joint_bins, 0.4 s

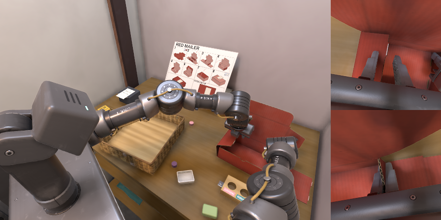R joints 89 -1 -120 30 -41 12 -62, 818 -117 20, 52 16 -84, 29 -96 0, 2. L joints 102 -10 -112 45 -72 -3 -19, 732 42 120, 48 13 -87, 25 -97 0, 30. Torso joints 665. Base. Camera 132 -267 751, 42 66 -62, 82 -57 -5

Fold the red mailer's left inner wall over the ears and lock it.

128 128 128 128 128 128 128 1 112 110 115 89 139 137 115 70 128 128 128 128
